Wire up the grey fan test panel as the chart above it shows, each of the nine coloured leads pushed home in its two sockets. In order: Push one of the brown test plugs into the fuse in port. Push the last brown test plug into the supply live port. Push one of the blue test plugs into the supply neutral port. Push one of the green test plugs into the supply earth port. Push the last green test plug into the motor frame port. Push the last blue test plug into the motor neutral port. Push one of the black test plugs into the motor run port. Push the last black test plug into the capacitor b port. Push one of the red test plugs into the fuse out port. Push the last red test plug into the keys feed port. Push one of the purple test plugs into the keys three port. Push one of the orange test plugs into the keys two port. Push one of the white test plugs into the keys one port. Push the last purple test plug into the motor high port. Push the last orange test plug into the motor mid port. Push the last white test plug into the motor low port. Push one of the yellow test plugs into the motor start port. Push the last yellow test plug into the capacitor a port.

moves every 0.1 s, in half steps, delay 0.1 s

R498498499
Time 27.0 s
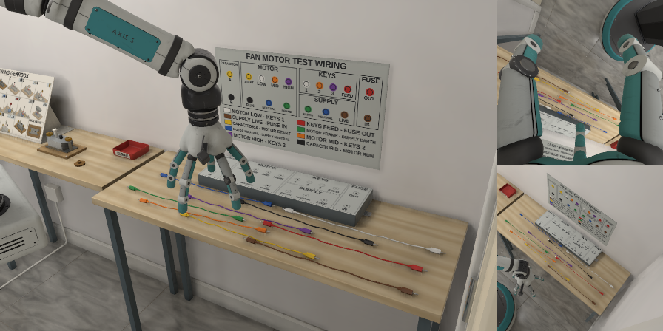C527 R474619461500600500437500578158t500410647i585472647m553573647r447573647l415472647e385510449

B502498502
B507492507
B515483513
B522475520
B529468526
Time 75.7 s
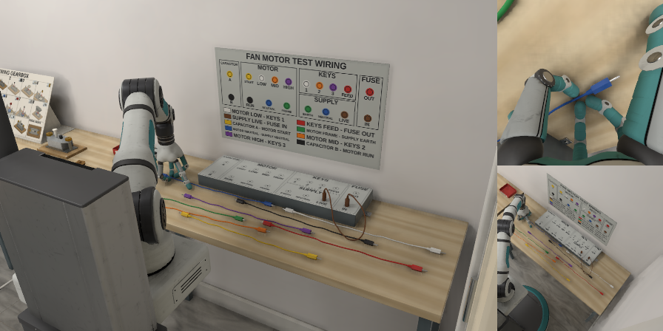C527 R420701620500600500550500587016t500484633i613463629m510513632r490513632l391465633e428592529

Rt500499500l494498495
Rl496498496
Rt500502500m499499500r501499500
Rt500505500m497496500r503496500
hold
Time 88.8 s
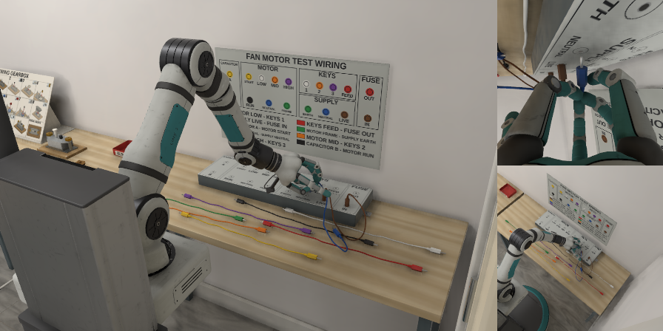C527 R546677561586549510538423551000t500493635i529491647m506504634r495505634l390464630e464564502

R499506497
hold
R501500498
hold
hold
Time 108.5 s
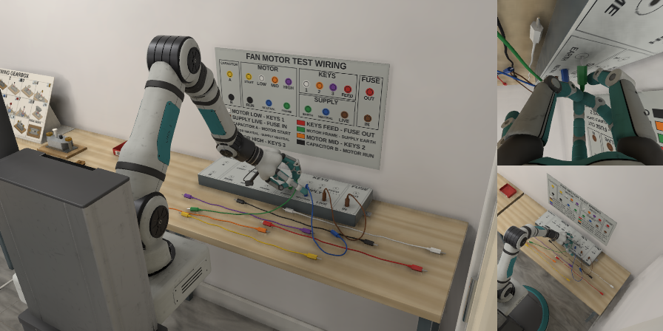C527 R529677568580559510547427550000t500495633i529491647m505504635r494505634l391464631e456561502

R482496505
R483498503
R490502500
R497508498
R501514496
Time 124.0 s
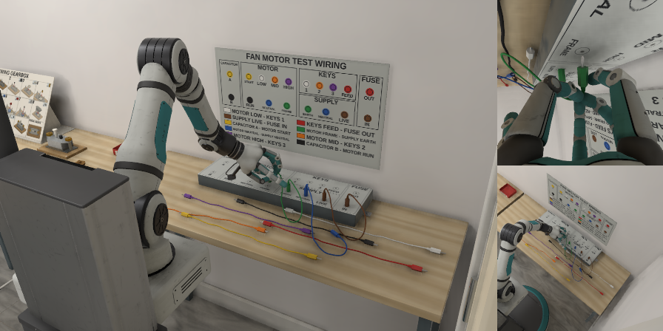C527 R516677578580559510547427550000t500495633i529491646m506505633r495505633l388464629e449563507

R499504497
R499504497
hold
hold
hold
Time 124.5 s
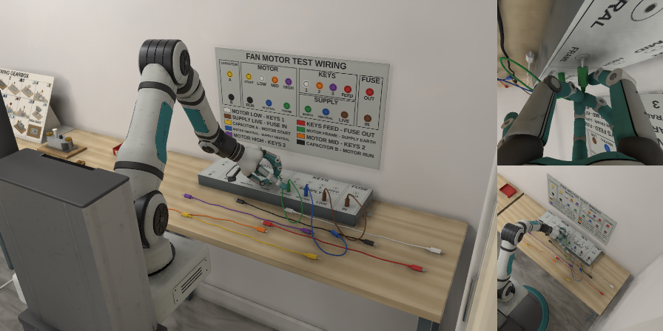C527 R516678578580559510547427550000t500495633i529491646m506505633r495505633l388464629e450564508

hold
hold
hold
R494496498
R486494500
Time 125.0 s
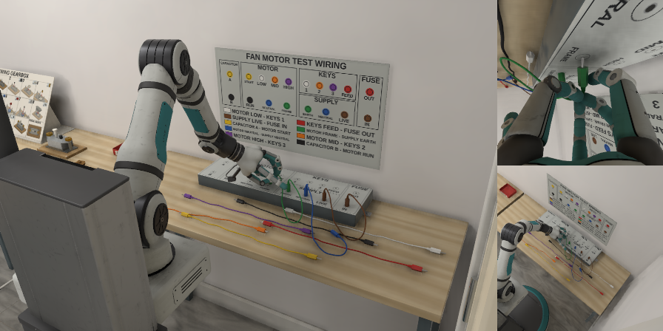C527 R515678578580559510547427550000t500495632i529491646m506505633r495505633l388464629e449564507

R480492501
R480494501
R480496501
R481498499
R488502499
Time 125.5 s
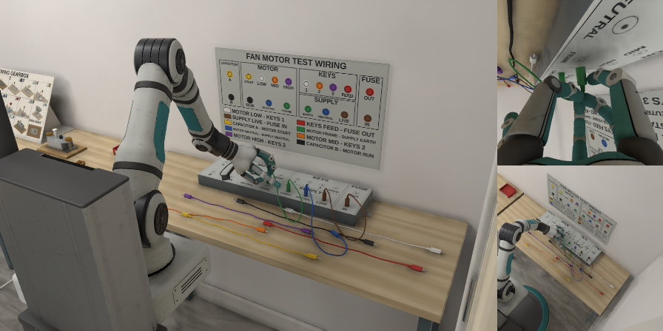C527 R510677579580559510547427550000t500495632i529491646m506505633r495505633l388464629e447563507

R497508498
R501514498
R502518497
R502516497
R502516494
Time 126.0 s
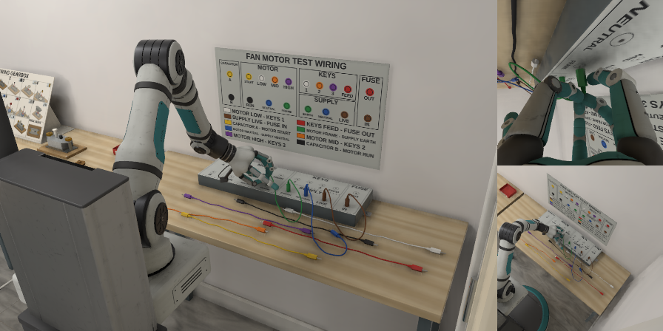C527 R509680579580559510547427550000t500496632i529491646m506505633r495505633l388464629e447564509

R502516494
R501518496
R502518497
R502516497
hold
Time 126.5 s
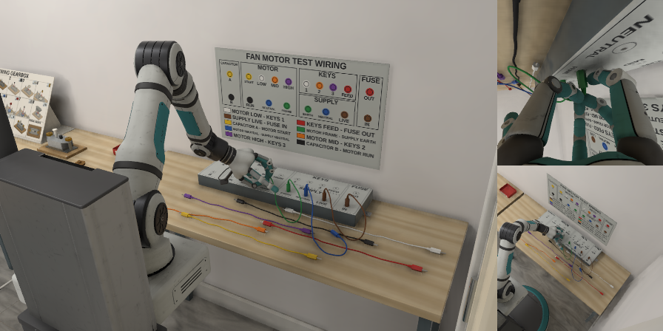C527 R509681579580558510547427549000t500496631i529491647m506506632r495505632l388464629e447565510

R502516497
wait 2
R502508497t500499499i568478495m500502501r499503501
R502502497t500487501i575475490m503506500r496507500
R501498496t500483501i565477484m505509500r494510500
R498502496t500485501i557471476m505508500r495509500
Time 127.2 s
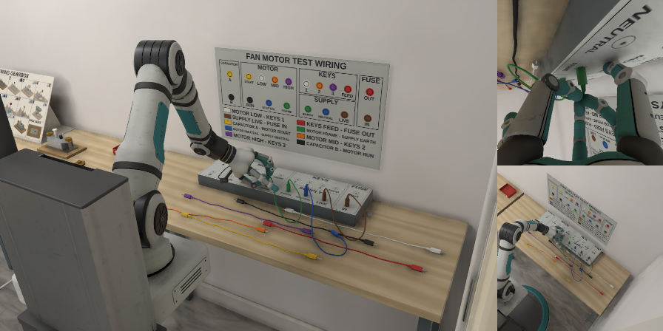C527 R509679578580558511547426548012t500485632i565492652m508511632r492511632l388464629e447564508

R493502500497498505500t500496500i558468465m502504500r498503500
R488496499494498508500t500503500i553467461m500500501
R485484494489498519500i543466459m499498500r501498500
R480472494486498531500i527472464
R483452493487498540500
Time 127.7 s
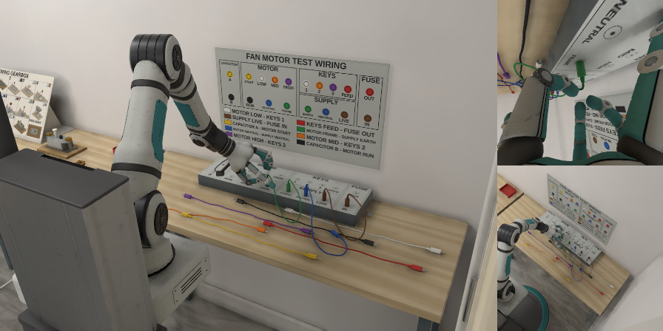C527 R505675578571570510557435550018t500483632i622459618m510514633r490514632l388464629e446558501

R483440493491498545500i496501505
R495454489495498540500i494505508
R511482483496500531500i493506509
R534500468496502531500i494504507
R549504449496502538500
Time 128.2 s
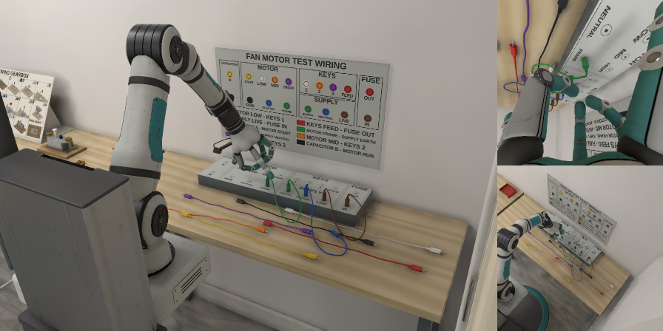C527 R505668574543590505575461553017t500483633i614462627m510513633r490513632l388464629e450552492

R563504432497500539500
R573506421497500532500
R577510415498502525500
R580512412498502518500
R582512411498502513500
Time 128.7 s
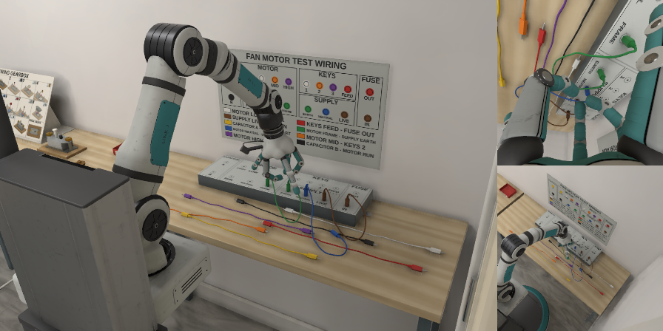C527 R524670553517599503583484553017t500483633i613463629m510513633r490513632l388464629e462552484

R584512409498502513500
R582512408498502513500
R580512407497502512500
R579516413498502511500
R574526417498502511500
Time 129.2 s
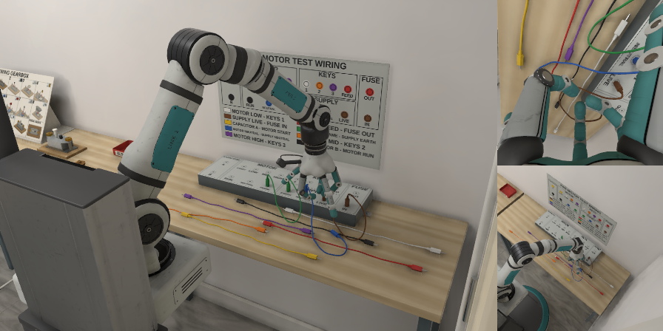C527 R546674529504600501586495552017t500483633i613463629m510513633r490513632l388464629e475555478

R563544429499502509500
R550560444
R533558462499500502500
R519544476
R507524490
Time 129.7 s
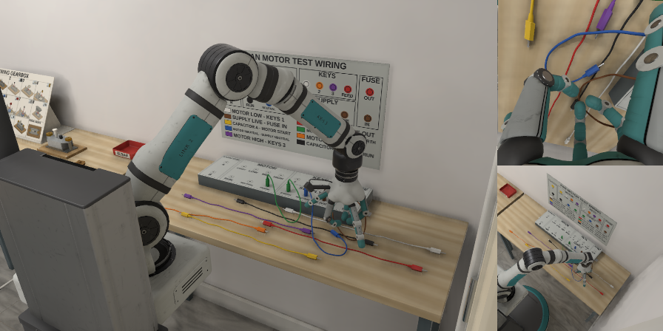C527 R559688516499600501586501551017t500483633i613463629m510513633r490513632l388464629e488563477

R502506497499500497500
R498498499
hold
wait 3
R497498501
hold
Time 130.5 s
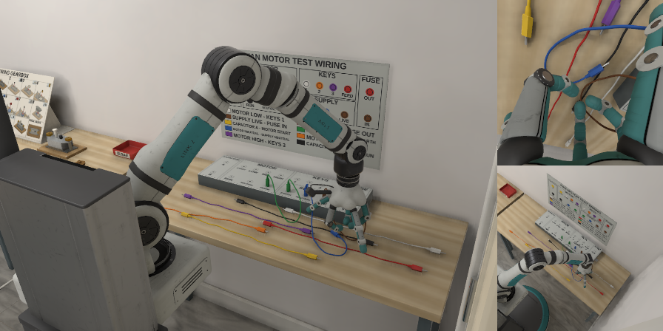C527 R559689516500600500586500551017t500483633i613463629m510513633r490513632l388464629e488563477

hold
hold
R497524498500506500500
R495546497500510500500
R493550495500512500500
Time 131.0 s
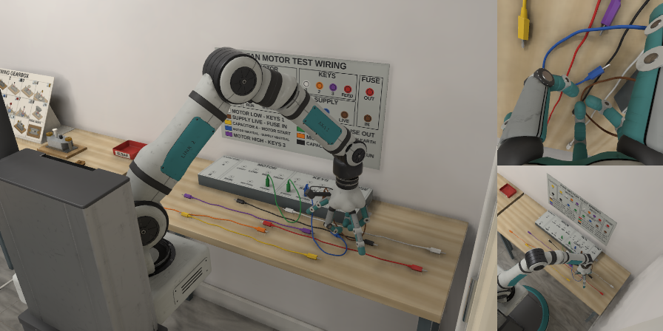C527 R558694516500600500588500548017t500483633i613463629m510513633r490513632l388464629e490566478

R495540497500510500500
R495528497500506500500
R497518498
R498508499
hold
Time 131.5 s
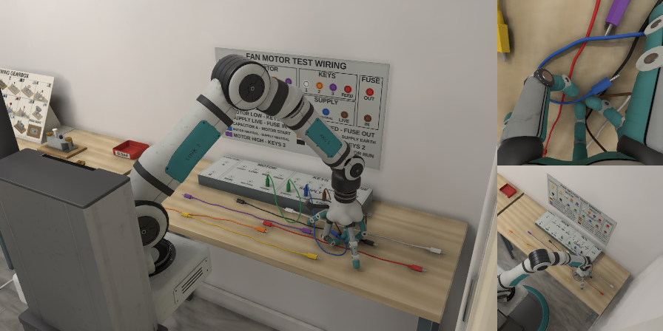C527 R558701515500600500590500543017t500483633i613463629m510513632r490513632l388464629e493569480

hold
hold
hold
Rt500501500m500500501
R498500499
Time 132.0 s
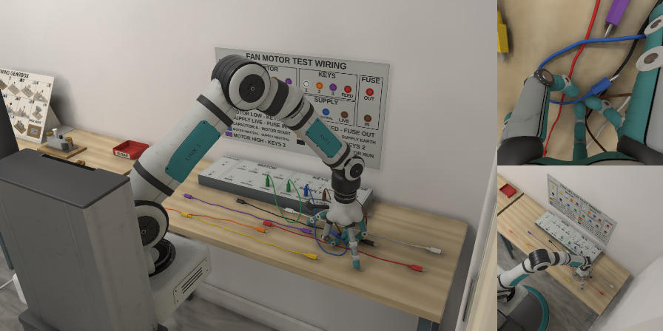C527 R558701515500600500590500543017t500484633i613463629m510513632r490513632l388464629e493569480

R498502499
hold
R498502499m500501501
Rt500499500
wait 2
Rt500503501m498498501r502498501l499499500
Rt500504501m497497501r503497501
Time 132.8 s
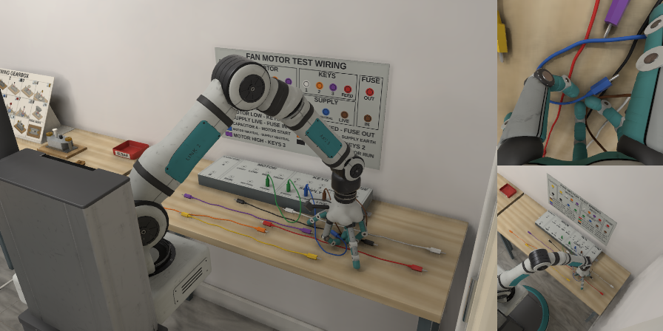C527 R558701515500600500590500543016t500484632i613463629m509512632r490513632l388464629e493569480

R497502498500500500500t500505500m497496500r503496500
Rt500505500m497496500r503496500
Rt500505500m497496500r503496500
Rt500505500m497496500r503496500
Rt500505500m496495500r504495500
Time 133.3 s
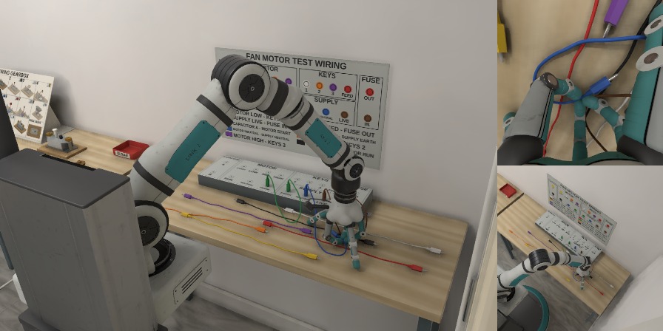C527 R558701516500600501590499543003t500492633i613463629m507508633r493508633l387463629e492569480

Rt500506499m498498500r505495501
Rt500501499m499500499r505494501
Rr506493499
Rt500505496i499501501m495496496r503496496
Rt500513490i495502504m492491492r506493491l503501502
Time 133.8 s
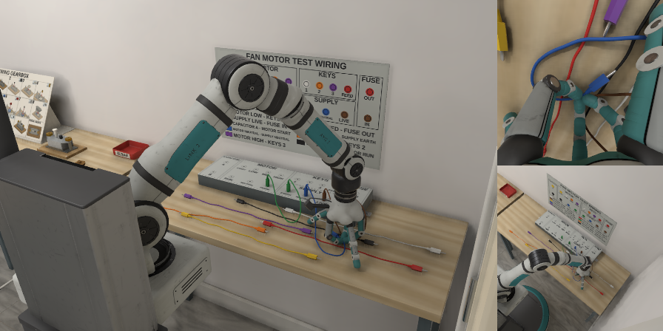C527 R558701516500600501590499543000t500491635i613463629m507507634r496504635l387463629e492569480

Rt500518483i494502505m489486486r510488485l506502505
Rt500518482i494502505m488486484r511486484l506502505
R497500498i494502505r511487485l506502505
R498492496t500516485m488487486l506502505
R499480497i494502505l506502505
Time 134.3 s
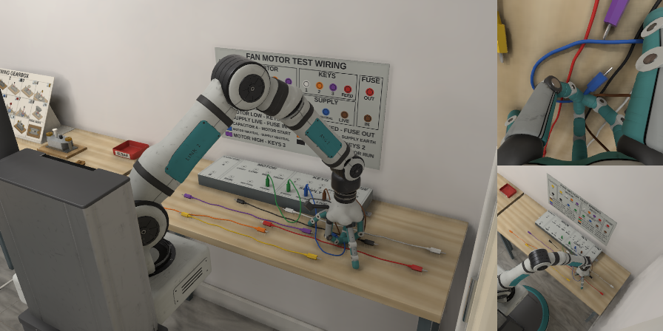C527 R558701516500600501590500543000t500495632i608465633m506505632r495504633l393465634e492568480

R501464496i494502505l506502504
R501448491t500517484i494502504l506502504
R503436488i494502504l506502504
R504446491i493502504l507502504
R501472496i493502504l507502504
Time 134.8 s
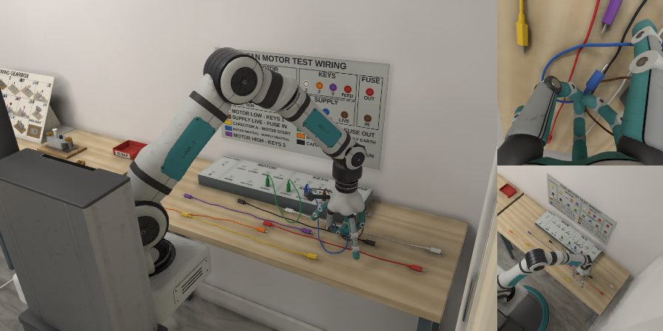C527 R558688514500600500590500543000t500495632i598468640m506504632r495504633l403469641e487562476

Ri493502504
Ri494502503l504502502
Ri495502503l503501501
Ri496501502l493498495
Ri494502502l489496493
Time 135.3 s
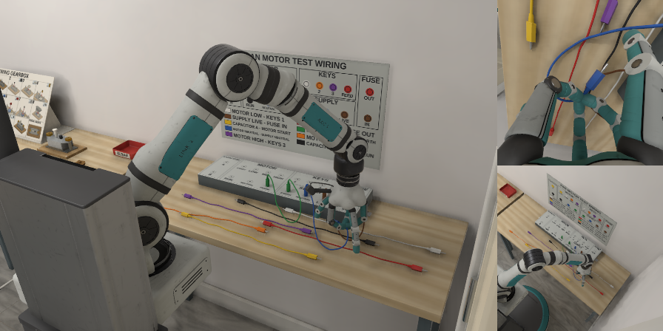C527 R559687514500600500590500543000t500495632i590471645m506504632r495504633l410471644e487562476

Ri484505506l487496491
Ri484505505l487496491
Ri484505505l488496491
Ri483505503
Ri483505502
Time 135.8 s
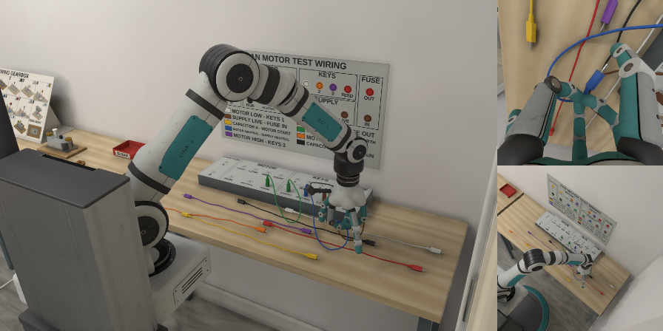C527 R559687514500600500590500543000t500495632i571477651m506504632r495504633l390464631e487562476

Ri483506501
Ri485505501l500500499
Ri488504501
Ri489504501
Ri489504500
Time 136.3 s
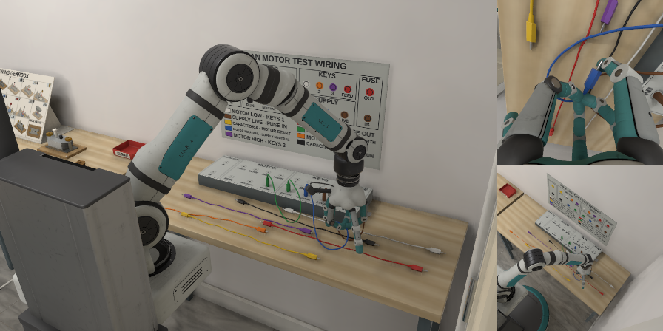C527 R558687514500600500590500543000t500495632i549484653m506504632r495504633l389464630e487562476

Ri488504500
Ri489503499
hold
hold
hold
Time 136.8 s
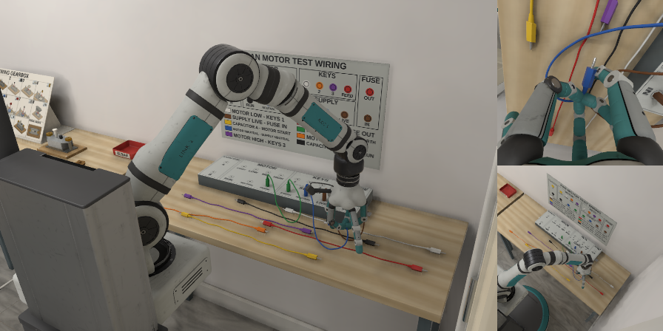C527 R558687514500600500590500543000t500495632i536489653m506504632r495504633l390464630e487562476

Ri496501499
Ri494502499
R496492502i493502499
R486482510i493502499
R471468524499498497500i493502499
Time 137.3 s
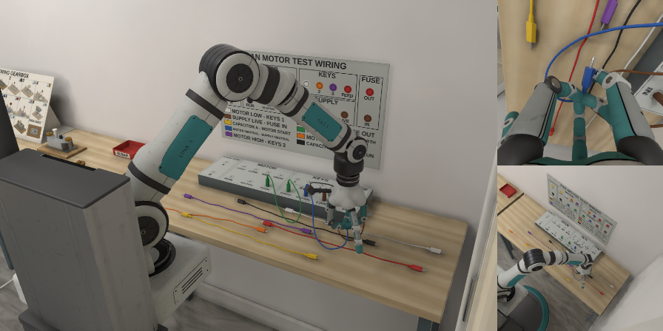C527 R558687514500600500590500543000t500495632i530491652m506504632r495504633l390464630e486561476

R456452540502496494500i493502498
R441446554502496489500i493502498
R432454565501496481500i493502498
R426466570502496475500i494502498
R423474571503496471500i494502498
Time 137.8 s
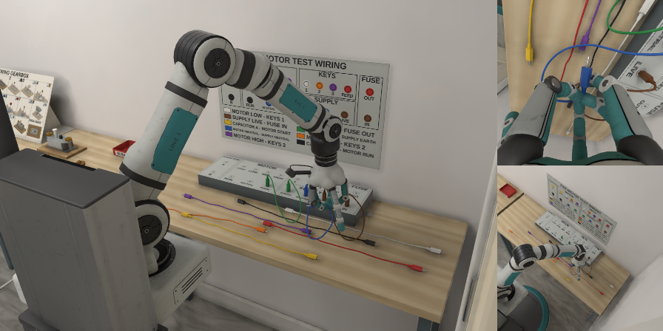C527 R544675528511599501588489546000t500495632i521494650m506504632r495504633l390464630e470552477

R421478570504496469500i493502498
R420480571505494467500i493502498
R422480572504494466500i493502497
R423480571503496468500i493501497
R423480571503498468500i494501497
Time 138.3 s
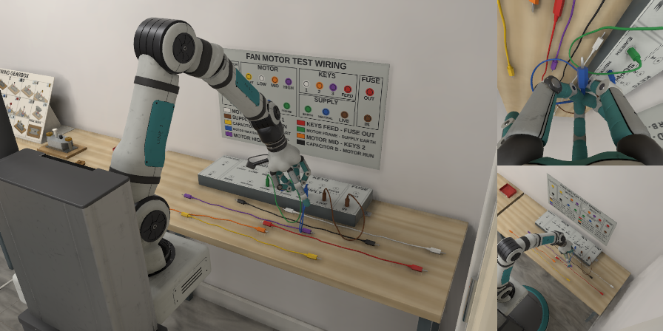C527 R523670548541591505578462550000t500496633i513497647m506505633r495505634l390464630e453547479

R423480571503498468500i494501498
R426482573503496468500
R434484576504496466500i494502497
R446492579504498466500i493502496
R460502587503498468500i492502496
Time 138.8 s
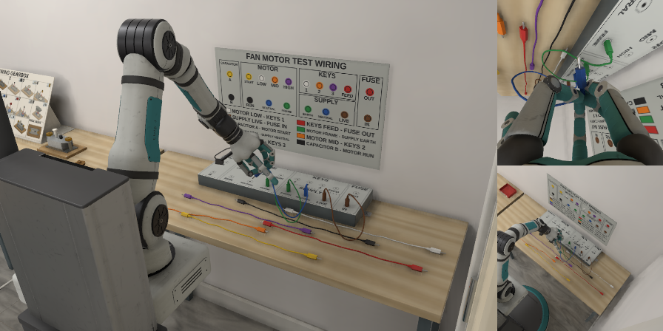C527 R504665568567574509561439551000t500497632i511498647m506505633r495505634l390464630e444551491

R476516581502498472500i491502496
R492534565502500479500i491503495
R502542540503500485500i491503495
R506540519i491503495
R505528503i490503495
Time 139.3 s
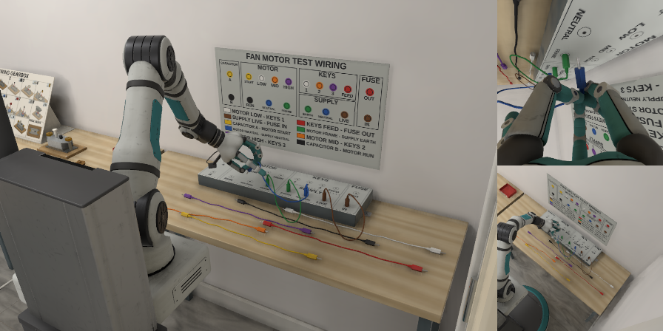C527 R500672586580559510547427550000t500497632i509499646m506505633r495505634l390464630e442563509

R504514498
Ri490503494
Ri489503494
hold
hold
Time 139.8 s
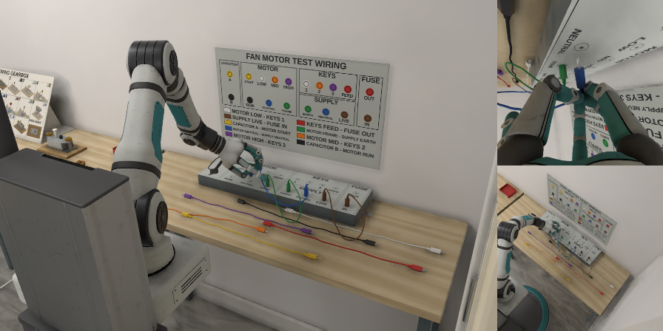C527 R501675586580559510547427550000t500497632i509499647m506505633r495505634l390464630e442564510

hold
R502496497i489503494
R503496495
hold
hold
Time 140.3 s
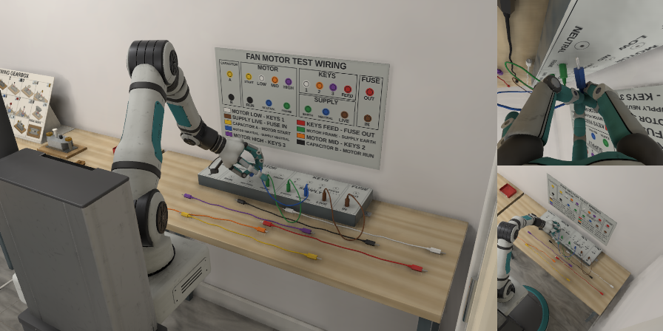C527 R501675586580559510547427550000t500497632i508499647m506505633r495505634l390464630e442564509

hold
Ri507498501
hold
Ri507498501
Ri507497500
Ri507497500
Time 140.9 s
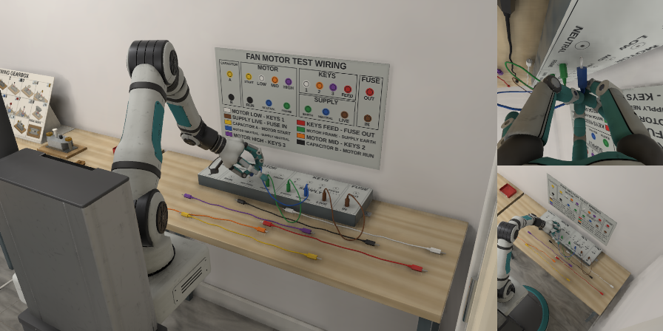C527 R501675586580559510547427550000t500497632i515498648m506505633r495505634l390464630e442564509

Ri507497500
Ri507498500
Ri508497500
hold
Ri504498500
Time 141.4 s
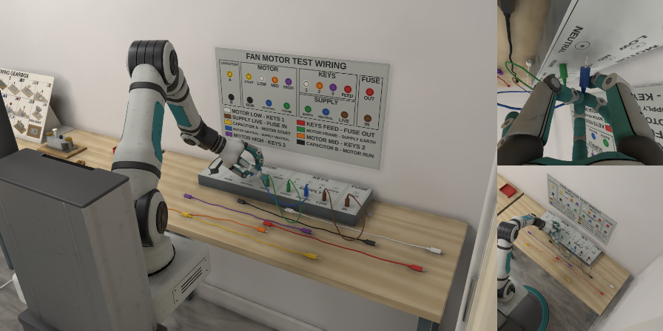C527 R501675586580559510547427550000t500497632i526494647m506505633r495505634l390464630e442564509

Ri502498500
hold
hold
hold
hold
